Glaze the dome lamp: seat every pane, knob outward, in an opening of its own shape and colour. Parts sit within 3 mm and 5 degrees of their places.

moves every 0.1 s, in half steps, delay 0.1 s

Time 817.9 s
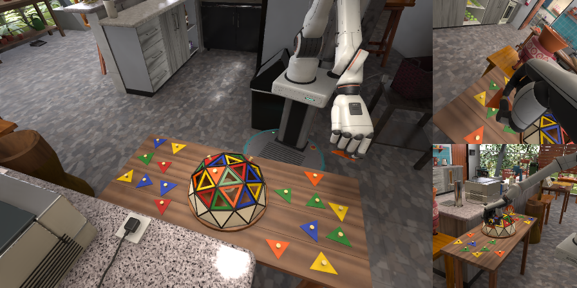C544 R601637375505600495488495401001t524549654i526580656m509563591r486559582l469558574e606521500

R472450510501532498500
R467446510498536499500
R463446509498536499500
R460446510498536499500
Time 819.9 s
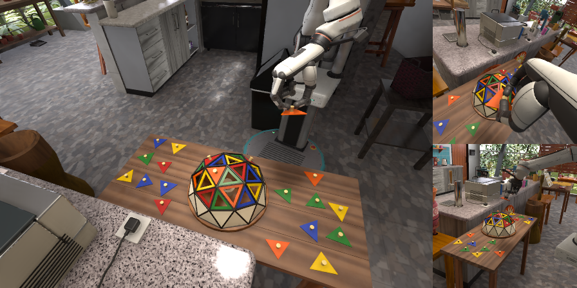C544 R550603392501595467400498492001t525549654i526580657m509563591r486560581l469558574e606517517

R447524530489534491500
R451526528488534490500
R454530527488532490500
R454534530488532490500
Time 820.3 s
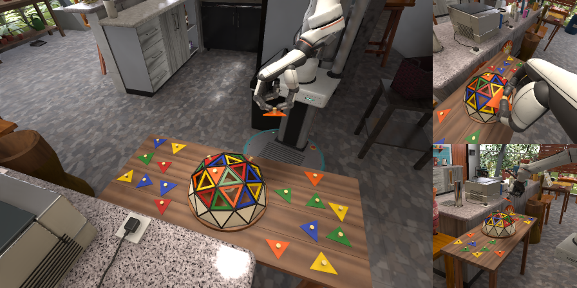C544 R540608396499591460401506515001t525549654i526580657m509563591r486560581l469558574e604517516

R455536528486532488500
R459538526484532487500
R461540527484530487500
R464542526485530486500
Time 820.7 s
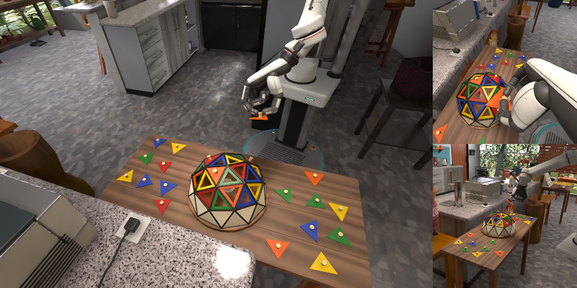C544 R530616402497587450409518537001t525549654i526580657m509563591r486560581l469558574e602518514

R465544525485530486500
R465546525485530486500
R466548526485528483500
R467550524484528480500
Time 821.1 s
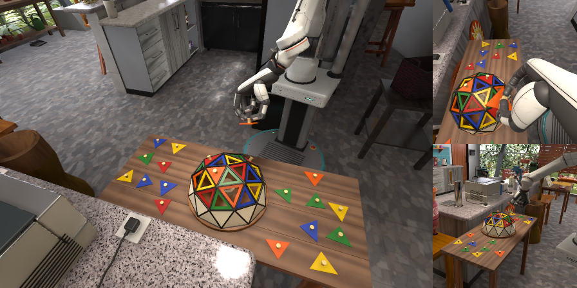C544 R521627407493580440424535555001t525549654i526580657m509563591r486560581l469558574e598519511

R469550522484528480500
R469552522486526481500
R467560524484526480500
R466570523484526480500
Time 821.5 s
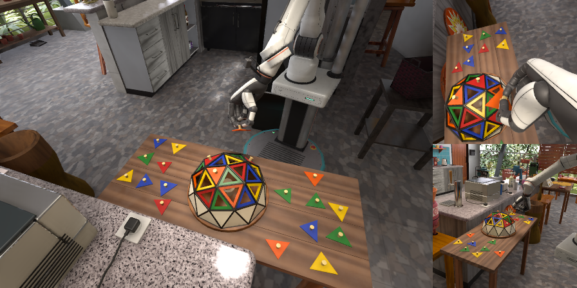C544 R514639411491573432443552564001t525549654i526580657m509563591r486560581l469558574e593520507

R464582522486522481500
R465588517489518483500
R472578506492510490500
R483560496496504495500
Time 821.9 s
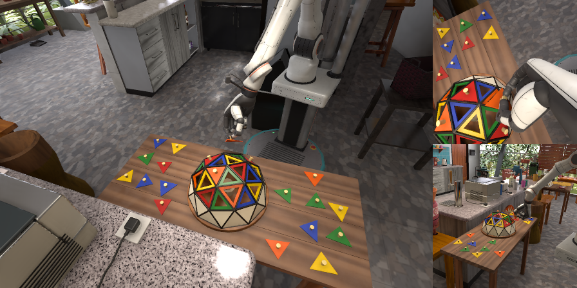C544 R506657414490567427462565565001t525549654i526580657m509563591r486560581l469558574e583525500

R492532497
R498506499
hold
hold
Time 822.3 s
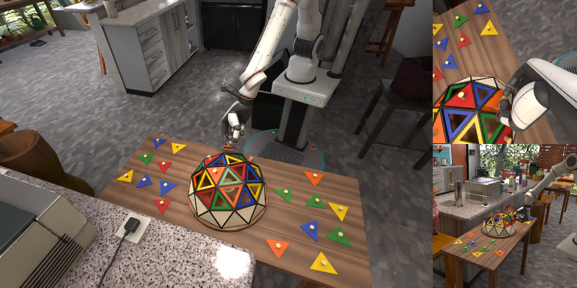C544 R505663413490566426463567565001t525549654i526580657m509563591r486560581l469558574e578529496

R502506494493498503500
R500514488486496503500
R499516490489498502500t501503499i501496498
R498510492492498502500
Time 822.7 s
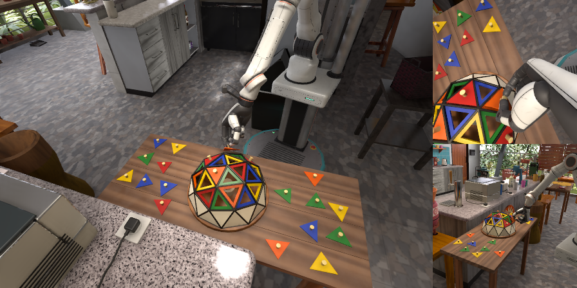C544 R504665411490562422461570560001t525549654i526580657m509563591r486560581l469558574e577529496

R500506493
R501504496497500501500
R501504496
R501504496
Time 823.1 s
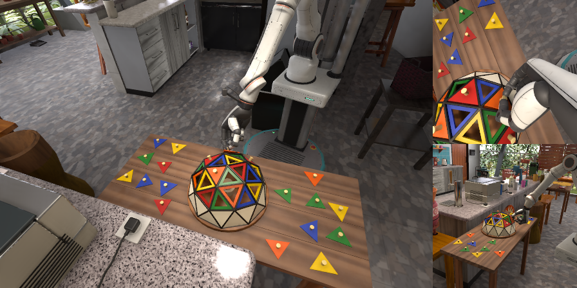C544 R504667409490559420460571558001t525549654i526580657m509563591r486560581l469558574e576531494

hold
hold
hold
Rt500501499i500498499
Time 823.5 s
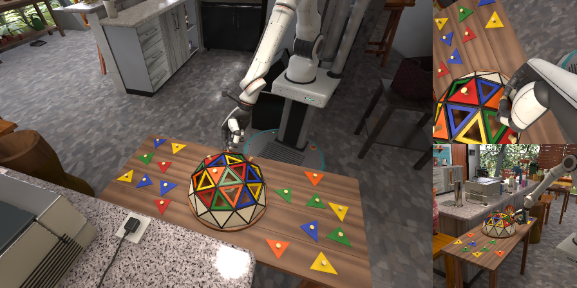C544 R504667409490559420460571558001t525549654i526580657m509563591r486560581l469558574e575531493

Rt499500500i500499500
Rt500499500i500501500
Rt500499500i500502500
Rt501498500i500503500
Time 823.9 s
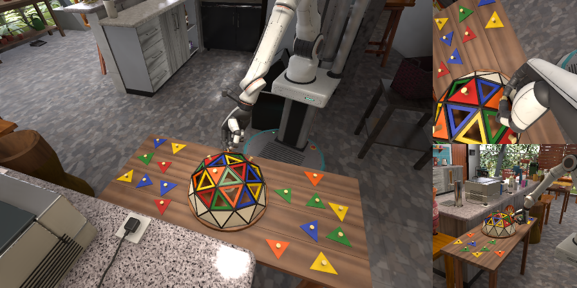C544 R504667409490559420460571558003t525548654i526581657m509563591r486560581l469558574e575531493

Rt501497500i500503500
Rt500495500i499507500m500499505r500498503l500498503
Rt499498500m500500508r500496505l500498505
Rm499499510r500498509
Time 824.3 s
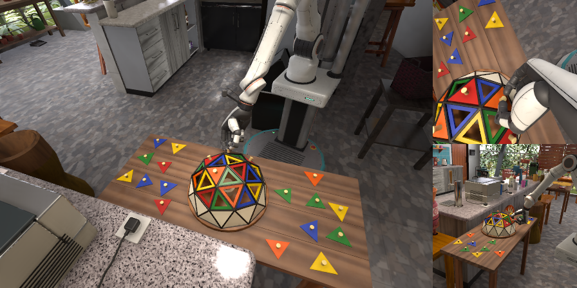C544 R504667409490559420460571558009t525544654i525587657m509562594r486559583l469557576e575531493

Rm499500508
R500494507t500498500i500503499m500499505r500501505l501500502
R502488516m500500503r500500503l501500502
R503478528502500501500m500500502r500500503l501500502
